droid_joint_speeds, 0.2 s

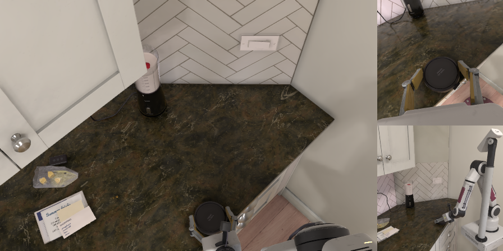R joints -88 21 140 97 -51 156, 249 345 24, 78 9 -62, 11 -99 0, 101. Camera -85 414 1291, 46 -3 -89, -12 -99 -3

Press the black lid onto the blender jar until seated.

[0.18, -0.51, 0.14, -0.30, 0.11, -0.31, 0.37]
